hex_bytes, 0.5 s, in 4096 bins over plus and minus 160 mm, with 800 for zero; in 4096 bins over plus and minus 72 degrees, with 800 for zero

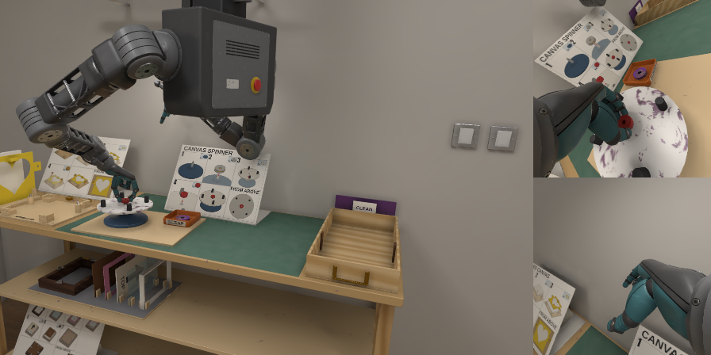R -428 144 1647, -46 85 25, 6 -25 97, 49, tips 15 3 125, 14 90 125, 6 44 74, -10 40 66. L -516 433 1380, -1 100 1, -84 -1 -54, 22, tips 16 -28 124, 24 -66 125, 6 -64 124, -10 -43 56. Base. Camera 533, 1 23 97, 100 -5 0

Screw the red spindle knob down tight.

8008008008008008007DC8008008008008008008008008008008008007F37FC80C80B7F6E90EBE7F18A285380779F81F8047A582B800800800800800800
